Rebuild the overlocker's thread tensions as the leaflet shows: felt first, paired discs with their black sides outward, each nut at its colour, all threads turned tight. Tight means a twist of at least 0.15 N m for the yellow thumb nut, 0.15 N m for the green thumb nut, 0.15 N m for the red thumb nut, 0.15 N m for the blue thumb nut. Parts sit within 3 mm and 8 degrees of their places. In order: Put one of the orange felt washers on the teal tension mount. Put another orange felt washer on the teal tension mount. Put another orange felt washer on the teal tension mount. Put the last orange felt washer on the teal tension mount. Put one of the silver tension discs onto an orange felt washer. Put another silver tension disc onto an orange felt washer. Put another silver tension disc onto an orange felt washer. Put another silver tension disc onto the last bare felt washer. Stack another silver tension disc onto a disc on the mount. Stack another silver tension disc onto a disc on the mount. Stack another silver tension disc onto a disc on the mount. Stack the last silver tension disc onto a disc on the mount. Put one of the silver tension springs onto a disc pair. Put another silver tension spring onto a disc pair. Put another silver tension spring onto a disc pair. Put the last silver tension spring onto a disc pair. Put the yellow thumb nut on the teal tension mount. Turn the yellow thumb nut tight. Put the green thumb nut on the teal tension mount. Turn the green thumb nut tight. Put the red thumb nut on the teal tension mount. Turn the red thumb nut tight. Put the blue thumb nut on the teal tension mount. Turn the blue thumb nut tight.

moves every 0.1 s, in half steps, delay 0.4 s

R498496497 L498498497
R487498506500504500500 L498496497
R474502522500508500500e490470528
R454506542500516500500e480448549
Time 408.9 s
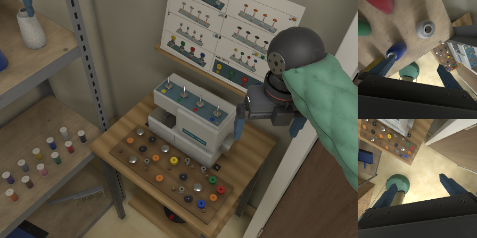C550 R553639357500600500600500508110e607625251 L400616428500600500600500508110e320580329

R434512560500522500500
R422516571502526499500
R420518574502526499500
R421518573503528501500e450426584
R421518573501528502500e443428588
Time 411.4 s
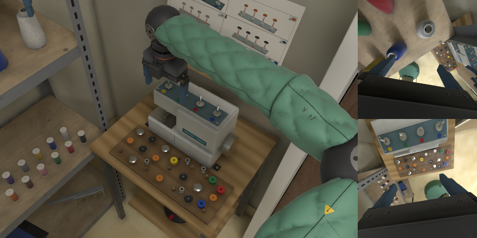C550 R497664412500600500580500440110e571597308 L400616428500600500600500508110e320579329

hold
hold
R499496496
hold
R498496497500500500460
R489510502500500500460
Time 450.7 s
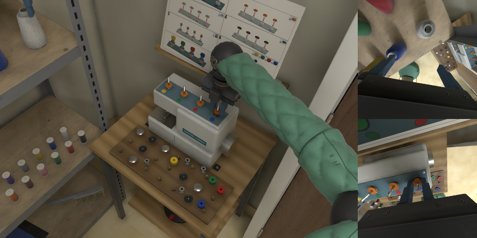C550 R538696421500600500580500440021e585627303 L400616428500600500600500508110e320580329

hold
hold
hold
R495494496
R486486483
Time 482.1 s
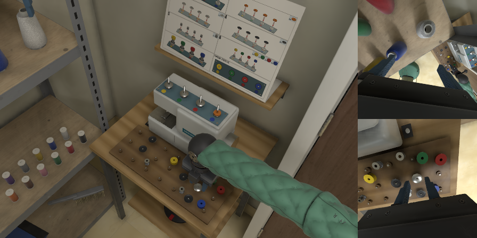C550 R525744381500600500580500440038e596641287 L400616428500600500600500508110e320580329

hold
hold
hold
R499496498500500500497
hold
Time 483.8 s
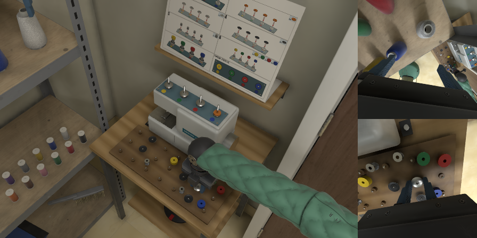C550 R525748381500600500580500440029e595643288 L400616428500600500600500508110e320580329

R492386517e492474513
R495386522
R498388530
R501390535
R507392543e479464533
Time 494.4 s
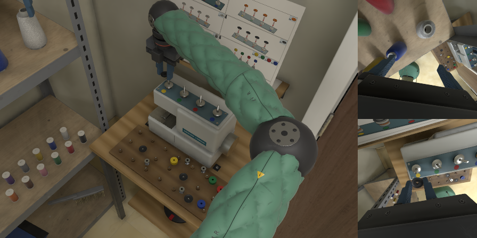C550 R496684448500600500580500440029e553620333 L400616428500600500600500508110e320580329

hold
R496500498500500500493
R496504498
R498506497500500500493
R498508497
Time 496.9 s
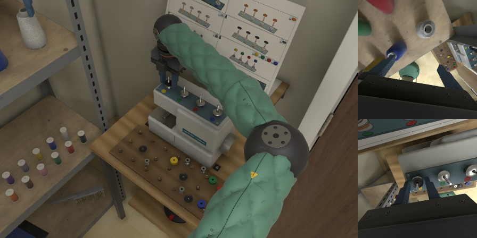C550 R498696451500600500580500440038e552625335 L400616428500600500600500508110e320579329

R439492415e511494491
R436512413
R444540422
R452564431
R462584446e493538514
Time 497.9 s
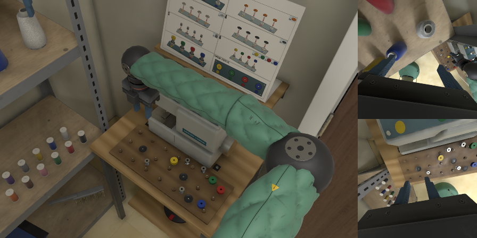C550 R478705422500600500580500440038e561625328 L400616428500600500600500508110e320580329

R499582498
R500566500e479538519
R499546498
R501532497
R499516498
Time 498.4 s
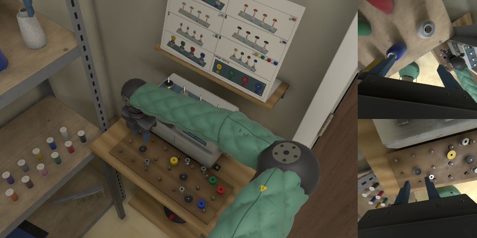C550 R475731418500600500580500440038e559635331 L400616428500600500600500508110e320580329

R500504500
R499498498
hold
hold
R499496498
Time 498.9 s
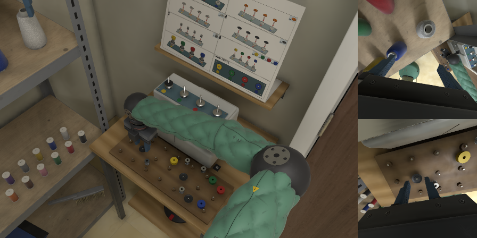C550 R476744419500600500580500440038e557641333 L400616428500600500600500508110e320580329

R499498498
R499506498
R499514498
R499520498
R499520498
R498512497
hold
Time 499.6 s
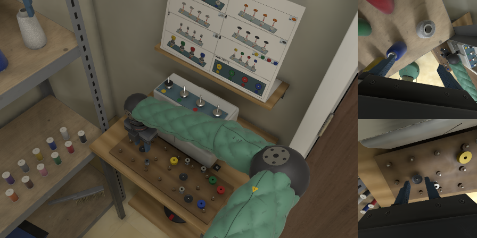C550 R476745419500600500580500440038e557641333 L400616428500600500600500508110e320580329

hold
hold
R497496499502500499497
hold
hold
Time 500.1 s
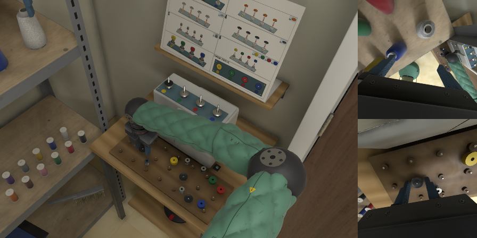C550 R476749419500600500580500440038e557644334 L400616428500600500600500508110e320580329

R499496498500500500497
hold
R501496497500500500497
hold
R499496498500500500497
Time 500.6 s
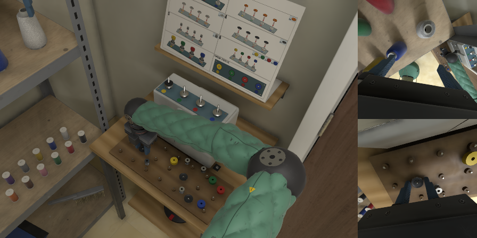C550 R475749419500600500580500440031e556644334 L400616428500600500600500508110e320580329

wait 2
R498494497
R498476497
R501452497e493484504
R504420495e498470501
R507396493e507464493
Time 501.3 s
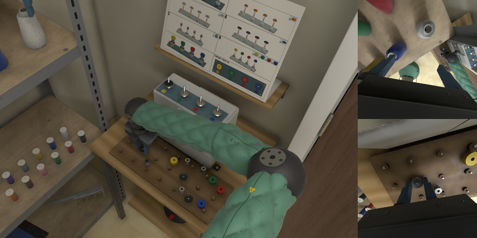C550 R475749419500600500580500440029e556644334 L400616428500600500600500508110e320580329

R513384494e513460487
R518386495e509464489
R525386498e512462485
R529390500
R533388507
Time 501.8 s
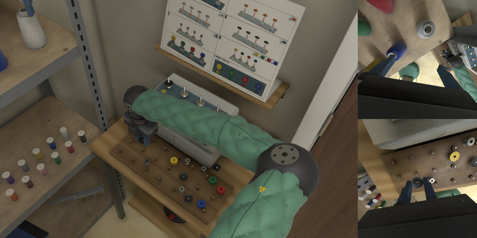C550 R476735418500600501580501440029e559636331 L400616428500600500600500508110e320579329

R539390512
R546394520e498470497
R554400527e494470499
R560414537e491478504
R567432547
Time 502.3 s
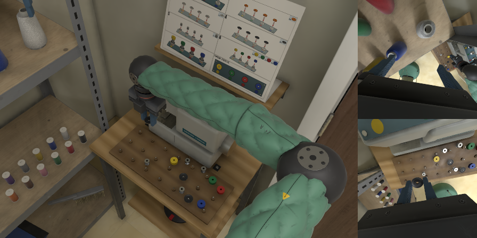C550 R483706419500600501580501440029e566626324 L400616428500600500600500508110e320580329

R568458556
R565484558
R553506551
R538520540
R522520526e473512528
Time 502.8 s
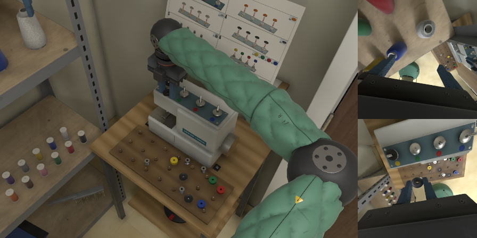C550 R500682429499600500580501440029e568618321 L400616428500600500600500508110e320580329

R512514514e477508523
R503504505e480510520
hold
hold
hold
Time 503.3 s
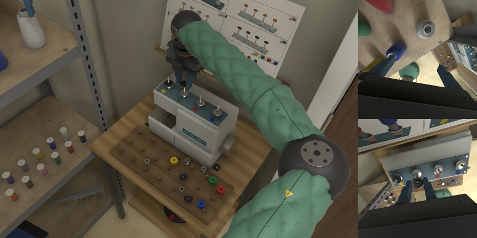C550 R511686440500600500580500440029e565620324 L400616428500600500600500508110e320580329

R499500496501500497493
R499502496
R498506497500500500500
R498508497
R499506498
hold
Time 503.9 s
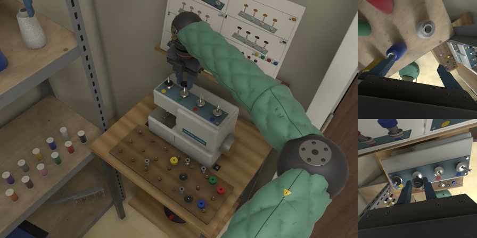C550 R512687441500600500580500440029e564620324 L400616428500600500600500508110e320580329

hold
hold
R498512497
R498528497
R499534498
R499522498
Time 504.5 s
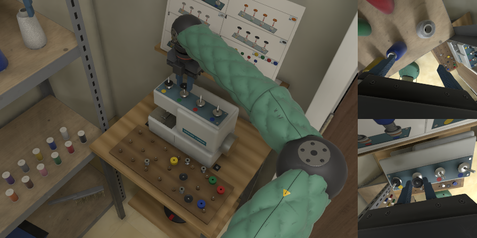C550 R512689441500600500580500440029e564621325 L400616428500600500600500508110e320580329

R499510498
hold
hold
hold
R499496498500500500510
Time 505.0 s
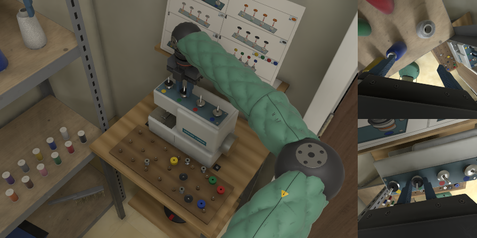C550 R512695441500600500580500440029e564624325 L400616428500600500600500508110e320580329

R498496497500500500509
R498496497
hold
R497494495
R487486480
R475480462e498494501
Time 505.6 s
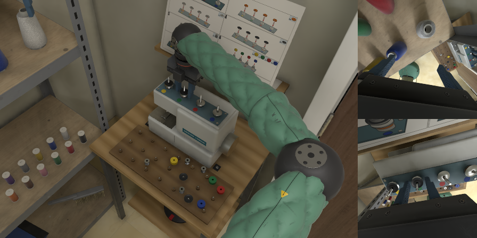C550 R512696441500600500580500440039e564625325 L400616428500600500600500508110e320580329

R464476430e517490482
R459478405e527494472
R469492388e542504458
R484514386e546514453
R501536389e546524453
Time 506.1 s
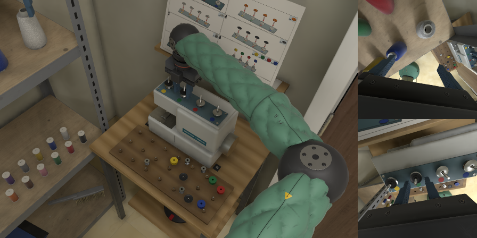C550 R510694439500600500580500440038e566623323 L400616428500600500600500508110e320580329

R509554398e541530456
R518572411e537534459
R521586424
R523594437
R521600452
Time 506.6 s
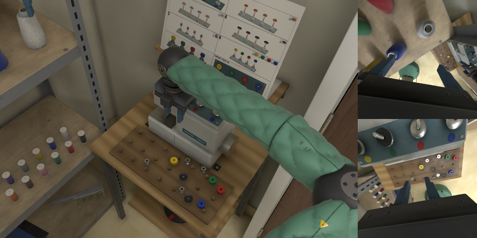C550 R504694414500600501580500440038e579623309 L400616427500600500600500508110e320580329

R520604468e504538499
R515602478e497528509
R511590488
R508574494
R503554498
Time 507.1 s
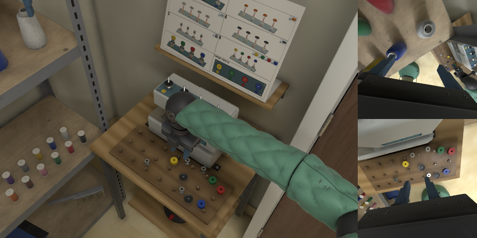C550 R510718393500600500580500440038e589633298 L400616428500600500600500508110e320580329

R501538497
R499520498
hold
R497498499
hold
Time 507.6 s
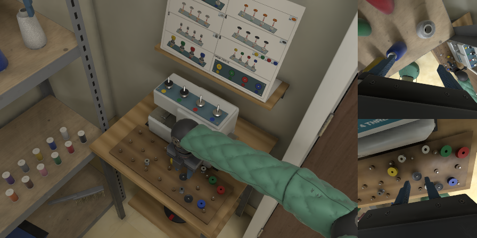C550 R513741390500600500580500440038e589640299 L400616428500600500600500508110e320580329

hold
hold
R499506498
R498516501
R498522501
R497518499e485508522
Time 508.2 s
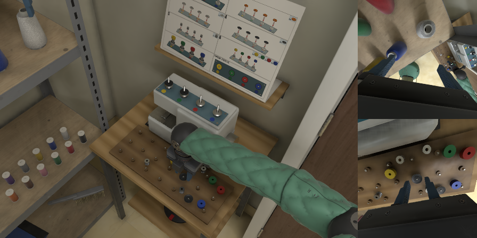C550 R513744391500600500580500440038e588641300 L400616428500600500600500508110e320580329

R499512498e489504517
Re488504518
hold
hold
R499496498500500500497
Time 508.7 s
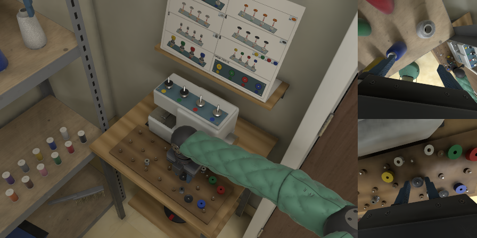C550 R512749391500600500580500440038e587642301 L400616428500600500600500508110e320580329

hold
hold
R498494497502500499497
hold
R499496498500500500497
hold
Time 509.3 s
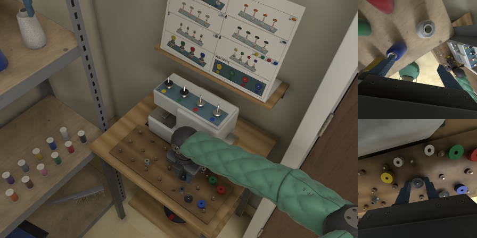C550 R513749391500600500580500440035e587642302 L400616428500600500600500508110e320579329

R499498498500500500497
hold
hold
R499494498
R499476498
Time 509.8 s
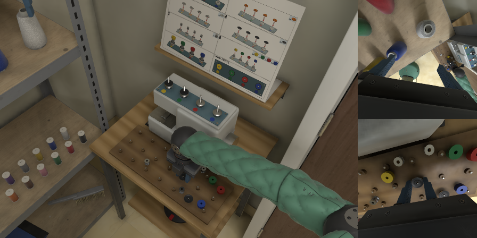C550 R512749391500600500580500440029e587642302 L400616428500600500600500508110e320579329

R499452498
R496420501
R492398503e497472502
R489384509e493466507
R490384514e493468507
R491382523e489464512
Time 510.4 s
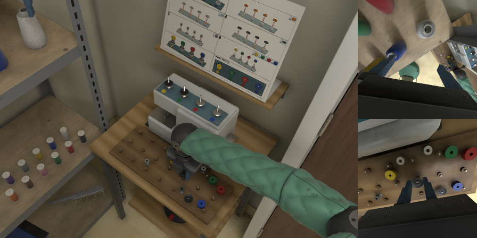C550 R513743391500600500580500440029e588641300 L400616428500600500600500508110e320579329

R496386527
R499388534
R502392539
R506394549e473466532
R514398558e468464538
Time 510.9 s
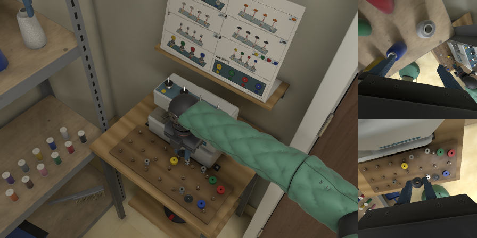C550 R511718394500600500580500440029e589632298 L400616428500600500600500508110e320580329

R522412569e464472543
R529428577e456476553
R536458579
R540482579
R537508564
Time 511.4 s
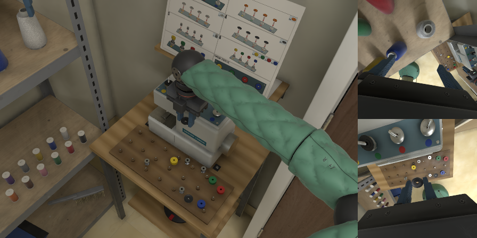C550 R513688408500600500580500440029e585623302 L400616428500600500600500508110e320580329

R530520550
R520522530
R513516516
R505506504
R500500500
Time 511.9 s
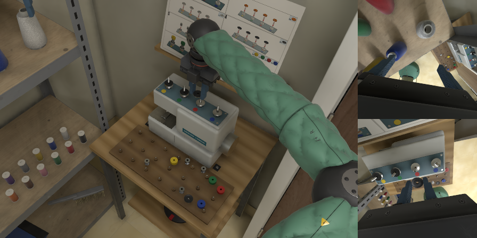C550 R522683427500600500580500440029e577620311 L400616428500600500600500508110e320580329

hold
hold
R498500497502500499493
R499502496
R499506496
R498508497
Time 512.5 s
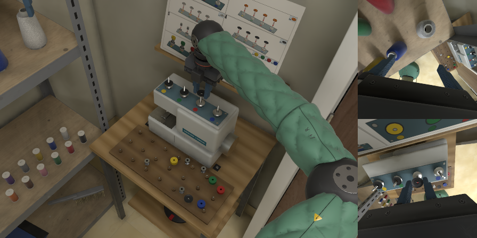C550 R525686431500600500580500440029e575622314 L400616427500600500600500508110e320580329

hold
R499500498
R499496498
hold
hold
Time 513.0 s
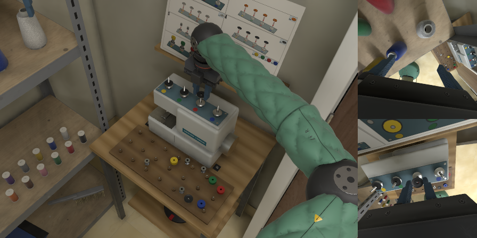C550 R525688431500600501580500440029e576623313 L400616428500600500600500508110e320580329

hold
R499512498e484506520
R499528498e484510520
R499532498
R499524498
R499512498
hold
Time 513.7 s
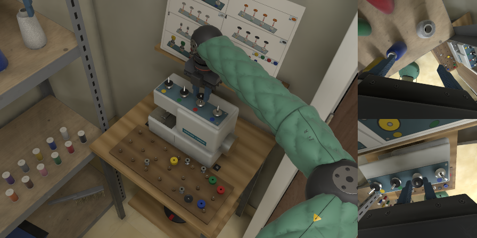C550 R525690431500600501580500440029e576623314 L400616428500600500600500508110e320580329

hold
hold
R499496498498500501510
R499496498498500501509
hold
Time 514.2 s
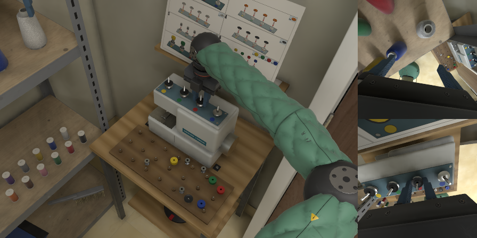C550 R525695431500600501580500440029e575625314 L400616428500600500600500508110e320580329

hold
R496494493
R487488480
R475480462
R463474433
R458478408500498500500e525498469
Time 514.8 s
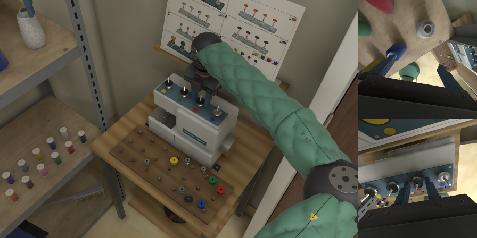C550 R525696431500600500580500440038e575625314 L400616428500600500600500508110e320580329

R464490394500486500500e531500460
R473504393499474498500e533508456
R485522397499466498500e533520456
R492536400498462501500e532528457
R499550405498460501500e532530455
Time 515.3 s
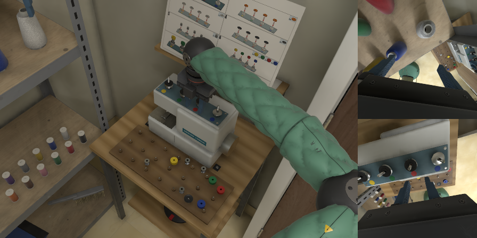C550 R518692419500600500581500441038e581624307 L400616428500600500600500508110e320580329

R502558412498462501500
R503566421500462500500
R503576428500460500500
R504584437499460498500
R505588446499462498500e508526487
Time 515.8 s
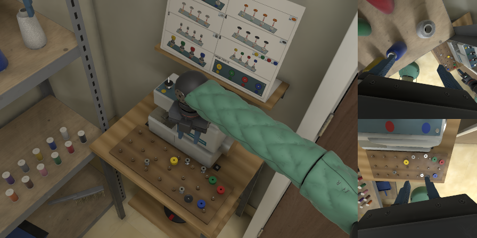C550 R515699393500600501594500467038e592628292 L400616428500600500600500508110e320580329

R502592460500462500500e503522498
R501592468498464501500e498520508
R500586478500474500500
R498574487500486500500
R498552494
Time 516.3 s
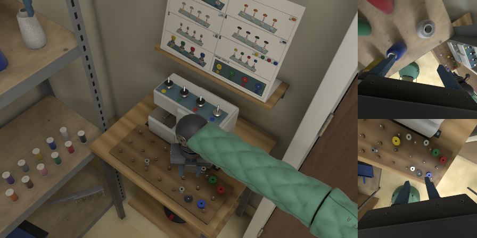C550 R516720376501600501600499501038e598637282 L400616428500600500600500508110e320580329

R499536496
R499518498
R498506497
hold
R499496498
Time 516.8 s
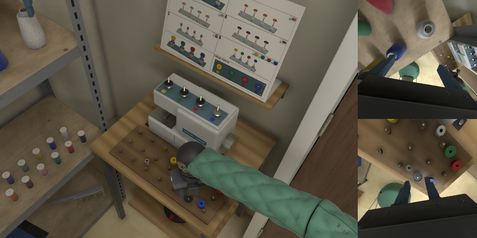C550 R517741371500600500598500520038e597641284 L400616428500600500600500508110e320580330

hold
hold
R499506498
R501516497
R501522497
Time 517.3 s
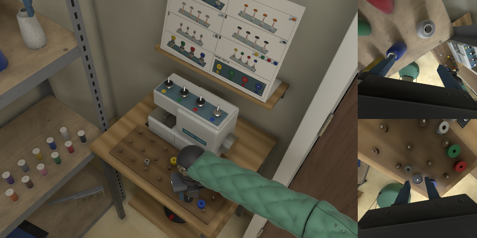C550 R517744371500600500598500520038e597642284 L400616428500600500600500508110e320580329

R499520498
R497512499
R499502498
Re493496514 Le522512512
hold
hold
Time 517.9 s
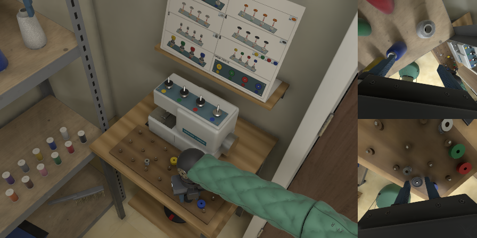C550 R517748371500600500598500520038e597644285 L400616428500600500600500508110e320580329

R499496498500500500497
hold
R499496498500500500497
hold
R499496498502500499497
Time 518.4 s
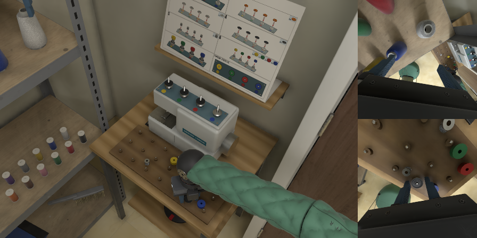C550 R517749371500600500598500520038e596643286 L400616428500600500600500508110e320580329

hold
R498496497500500500497
hold
R499494498
R497478499
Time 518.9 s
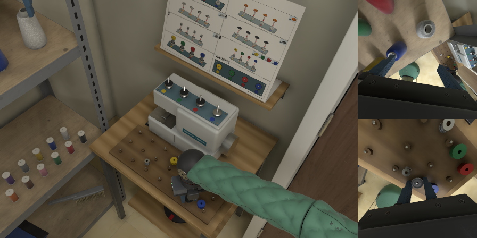C550 R517749371500600500598500520029e596643286 L400616428500600500600500508110e320580329

R498456501
R498426504500508500500
R498404508500518500500e501476497
R498390516500526500500
R500390522500530500500
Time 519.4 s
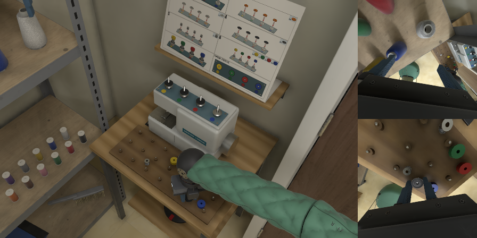C550 R517747371500600500598500520029e597643285 L400616428500600500600500508110e320580329

R503390529500532500500
R505396533499532498500e487472523
R508398541499532498500e486470526
R512398547500532500500e484468527
R515402552500532500500
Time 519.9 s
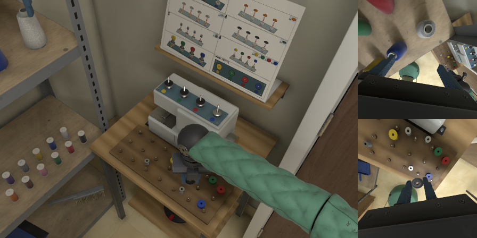C550 R517722375500600501600500501029e598638282 L400616428500600500600500508110e320580329

R520408556500532500500
R524416566500532500500
R530424571500532500500
R536436579501532497500e464468555
R542452582501532497500
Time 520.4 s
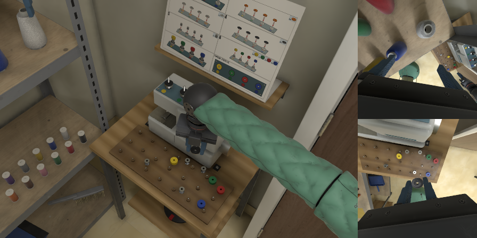C550 R520697388500600500596500472029e596630285 L400616428500600500600500508110e320580329

R543476580502526499500
R541496573500520500500
R535514556500512500500
R528522542
R519520526
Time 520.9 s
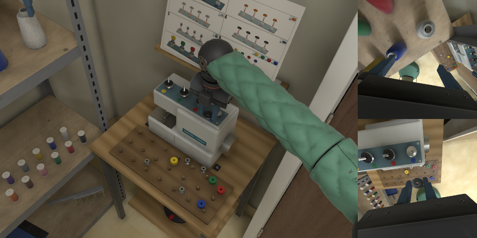C550 R530681408500600500584500446029e590623294 L400616428500600500600500508110e320580329

R510514515e482502527
R503504505502500499500
R500498500
hold
hold
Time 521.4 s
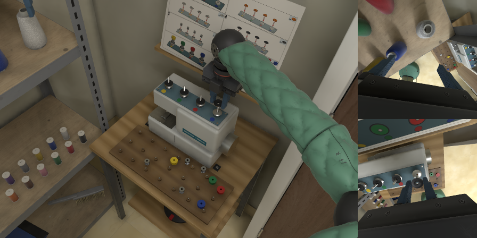C550 R538686421500600499580500440029e585624302 L400616428500600500600500508110e320579329

R501500497502500499493
R501502497
R501506497500500500500
R498508497
hold
hold
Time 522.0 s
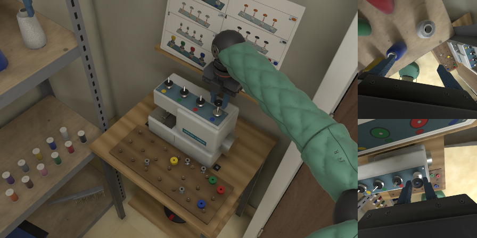C550 R538687421500600500580500440029e585624302 L400616428500600500600500508110e320580329

R499496498
hold
R499498498
R499512498
R499528498
